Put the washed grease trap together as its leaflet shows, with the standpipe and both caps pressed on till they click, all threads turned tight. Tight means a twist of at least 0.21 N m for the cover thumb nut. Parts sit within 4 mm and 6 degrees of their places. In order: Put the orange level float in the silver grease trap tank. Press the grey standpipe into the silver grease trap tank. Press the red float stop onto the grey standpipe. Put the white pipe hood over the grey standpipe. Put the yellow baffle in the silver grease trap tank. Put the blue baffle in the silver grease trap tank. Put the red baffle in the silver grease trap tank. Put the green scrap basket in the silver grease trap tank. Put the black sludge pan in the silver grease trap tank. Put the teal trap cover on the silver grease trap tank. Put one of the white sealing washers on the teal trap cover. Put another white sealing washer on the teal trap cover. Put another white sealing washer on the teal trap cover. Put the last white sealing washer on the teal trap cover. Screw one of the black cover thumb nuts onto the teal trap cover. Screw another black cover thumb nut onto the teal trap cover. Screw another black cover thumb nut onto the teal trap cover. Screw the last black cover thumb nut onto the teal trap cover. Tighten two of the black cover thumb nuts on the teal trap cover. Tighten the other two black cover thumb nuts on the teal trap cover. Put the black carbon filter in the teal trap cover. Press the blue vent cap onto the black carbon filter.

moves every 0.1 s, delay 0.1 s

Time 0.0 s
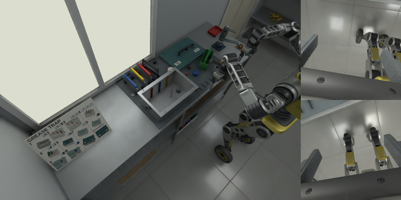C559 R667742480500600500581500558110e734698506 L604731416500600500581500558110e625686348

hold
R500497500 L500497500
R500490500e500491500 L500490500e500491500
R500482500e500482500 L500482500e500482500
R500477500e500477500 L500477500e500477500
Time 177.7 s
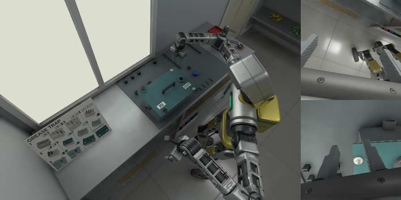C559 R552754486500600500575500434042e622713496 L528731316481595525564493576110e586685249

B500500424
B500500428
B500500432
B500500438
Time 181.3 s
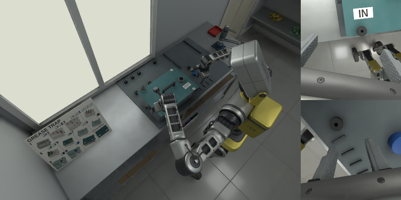C559 R594784461500600500452500588049e662725489 L517731372495595531592493538110e538686285

R490524478500459500500
R494517487500474500500
R498506495
hold
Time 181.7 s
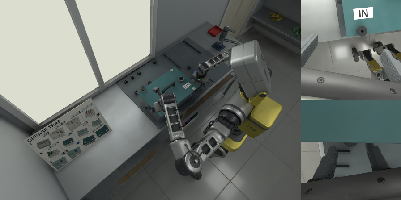C559 R591792454500600500417500555049e654729487 L517731372495595531592493538110e538686285

hold
hold
hold
R500511501
R500521501
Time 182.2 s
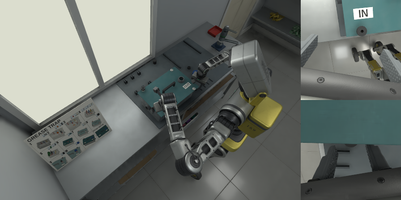C559 R591792454500600500417500556049e654729487 L517731372495595531592493538110e538686285

R500523500
R500518500
R500511500
R500505500
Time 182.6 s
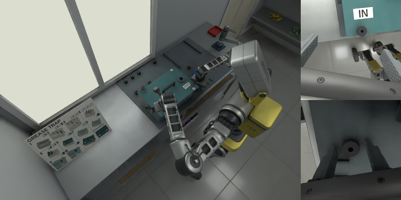C559 R591801454500600500417500556049e654733486 L517731372495595531592493538110e538686285

hold
hold
R500500500500499500472
hold
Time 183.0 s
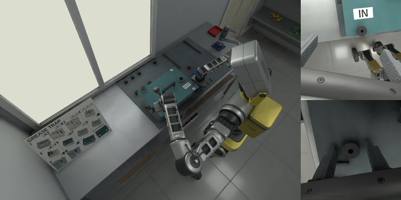C559 R591802454500600500417500556049e654734486 L517731372495595531592493538110e538686285

hold
hold
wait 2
R500499500500501500490
R500496500500500500500
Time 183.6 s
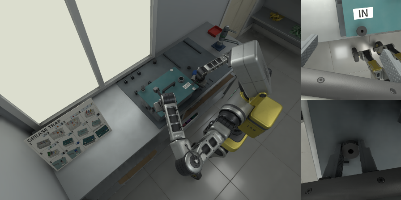C559 R591802454500600500417500555026e654734486 L517731372495595531592493538110e538686285

R501476499500498500500e500487504
R502455497500496500500e501477507
R504445492500490500500
R507446486500482500500
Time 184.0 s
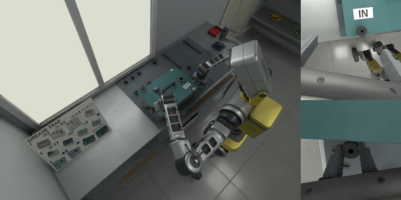C559 R591789453500600500414499551026e654729487 L517731372495595531592493538110e538685285

R509449480500473500500
R509453475500465499500
R506461474500460499500
R502468475499457499500
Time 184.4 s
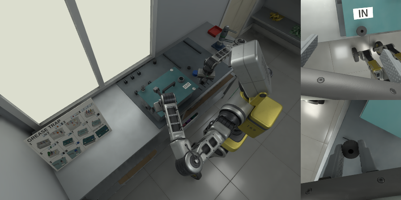C559 R595767444499600501400499510026e652719489 L517731372495595531592493538110e538686285

R498475477499457499500
R494479479500457500500e476487494
R488481483500457500500e475489493
R483483486500456500500e476489493
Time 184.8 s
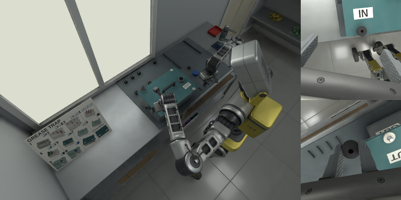C559 R594756434500600500415500447026e643713487 L517731372495595531592493538110e538685285

R478483489499456500500
R474483491499457500500e477485490
R470489494500458501500e478485489
R469495497500461501500e480490489
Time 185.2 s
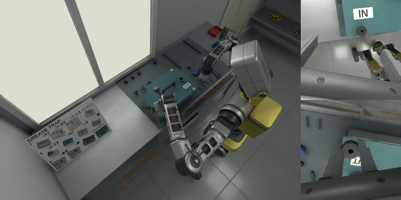C559 R584749430501600500464500407026e632708483 L517731372495595531592493538110e538686285

R479499499500475501500
R492499500
R499500500500498500500
hold
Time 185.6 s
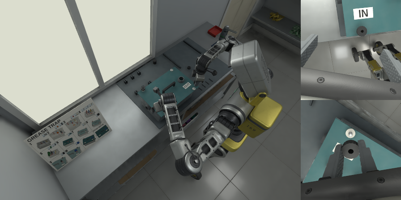C559 R576748429500600500493500400026e626705480 L517731372495595531592493538110e538686285

R500500500500500500500
hold
R501502500
R501514500
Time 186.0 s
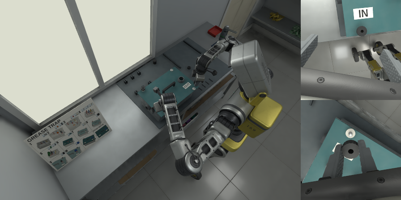C559 R576748429500600500494500400026e626705480 L517731372495595531592493538110e538686285

R501525500
R501525500
R501519500
R500515500
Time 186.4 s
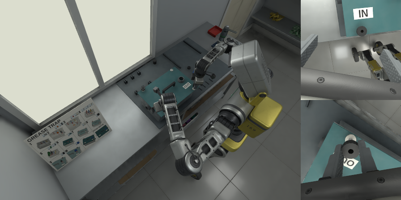C559 R577757429500600500494500400026e627710480 L517731372495595531592493538110e538686285

R500513500
R500508500
hold
hold
R501502500500522500500
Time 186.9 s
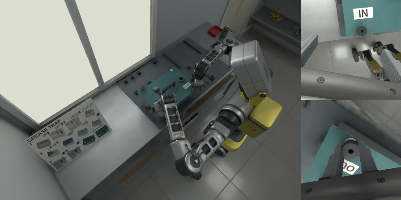C559 R577761429500600500494500400026e627712480 L517731372495595531592493538110e538686285

R501502500500544500500
R501502500500552499500
R501502500500552500500e500499500
R501502500500553500500
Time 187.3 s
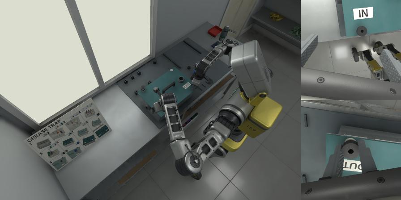C559 R577761429500600500446500416026e627713480 L517731372495595531592493538110e538686285

R501502500500553499500
R501502500500553500500
R501502500499553500500
R500502500499554500500e499500499
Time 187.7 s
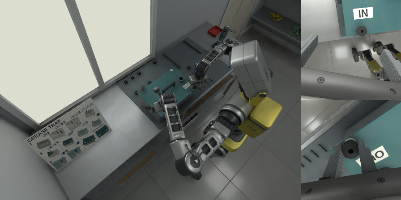C559 R577761429499600501403500478026e627713480 L517731372495595531592493538110e538686285

R500502500500554500500
R500502500499553500500
R500502500499553500500
R500502500500553500500
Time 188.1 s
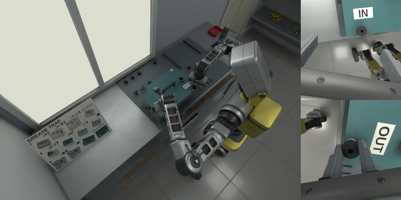C559 R577761429500600500415500553026e627713480 L517731372495595531592493538110e538686285

R500502500500553500500
R500502500499553500500e502499501
R500502500500553500500
R500502500500554500500
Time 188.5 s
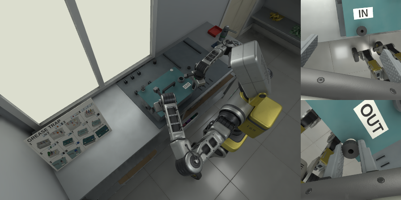C559 R577761429500600500477500597026e627713480 L517731372495595531592493538110e538686285

R500502500499553500500
R500502500500553500500
R500502500500553500500e502500502
R500502500500553500500
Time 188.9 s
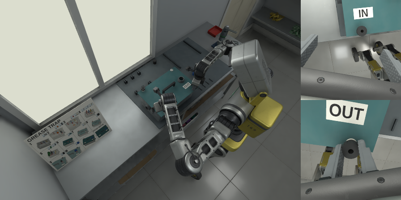C559 R577761429500600500553500585026e627714480 L517731372495595531592493538110e537685285

R500502500500553500500
R500502500500552500500
R500502500500552500500
R500502500500553500500
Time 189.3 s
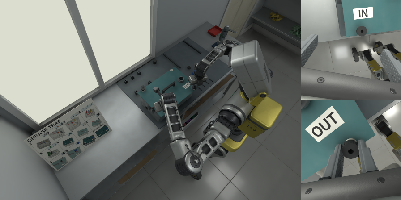C559 R577761429500600500597500522026e627714480 L517731372495595531592493538110e538686285

R500502500500550500500e500500500
R500502500500531500500
R501502500500511500500
hold
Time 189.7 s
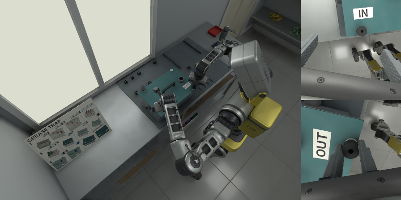C559 R577761429500600500591500459026e627714480 L517731372495595531592493538110e538686285

hold
R500502500500500500516
hold
hold
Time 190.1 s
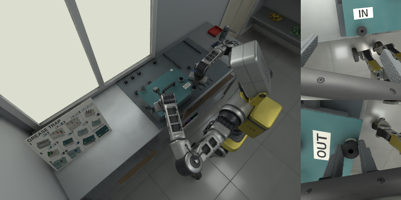C559 R577761429500600500590500457032e627714480 L517731372495595531592493538110e538686285

R500500500
R501496501500499500500
R505479507500493500500
R511465516500485500507
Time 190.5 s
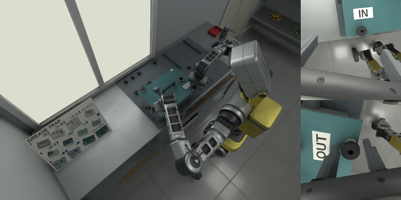C559 R577761429500600500590500457042e627714480 L517731372495595531592493538110e538686285

R519476530500473500500
R524497542500462500500
R524514547500457500500
R520521547500457500500
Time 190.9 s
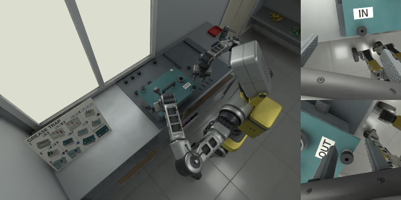C559 R584753441500600500600500494049e639711486 L517731372495595531592493538110e538686285

R515523546500458500500e539507507
R512523545501459500500
R508523545501459500500
R505523545500459500500
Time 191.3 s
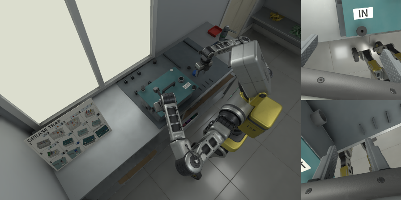C559 R591762461500600500585500553049e657715490 L517731372495595531592493538110e538686285

R501523545500459500500
R498523545501459500500
R494523546501459500500
R490523546501460500500e492504499
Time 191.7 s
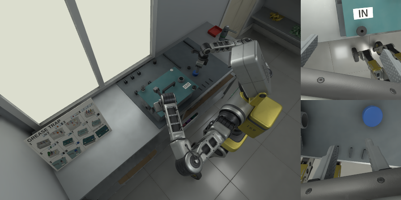C559 R592772481500600499539500592049e664718490 L517731372495595531592493538110e538686285

R487523545501460500500e485503499
R485524544500461500500e480505498
R484530539500465501500
R485534531501471501500
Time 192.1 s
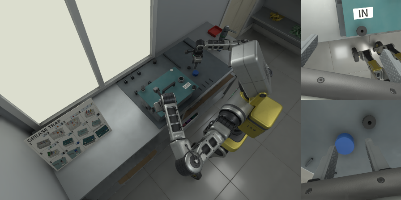C559 R587783500501600499482501598049e658721489 L517731372495595531592493538110e538686285

R490524518501483500500
R495509506501493500500
hold
hold
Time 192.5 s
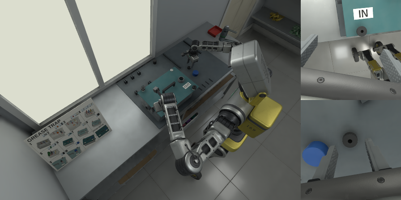C559 R583792509501600500455500590049e651725488 L517731372495595531592493538110e538686285

R499500500
hold
R499501499
R501509499
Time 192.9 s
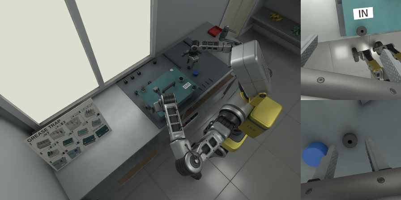C559 R583792509500600500455500589049e651725487 L517731372495595531592493538110e538686285

R502519499
R501521500
R500518500
R500511500
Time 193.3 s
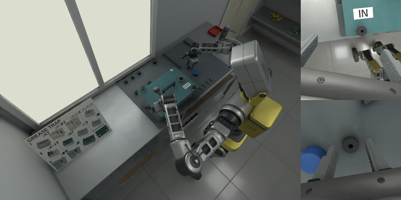C559 R584799509500600500455500589049e650728487 L517731372495595531592493538110e538686285

R500505500
hold
hold
R500500500500500500472
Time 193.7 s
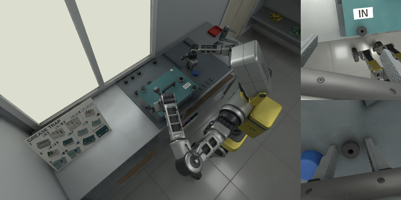C559 R583802509500600500455500589049e649729486 L517731372495595531592493538110e538686285

hold
hold
hold
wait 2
R498477498500497500490
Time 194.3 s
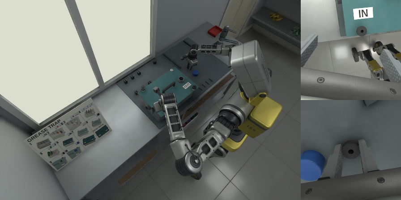C559 R583802509500600500455500589028e649729486 L517731372495595531592493538110e538686285

R494454494500493500500e504479505
R486447488500484500500e496475504
R478453481499474500500
R472459475499467500500
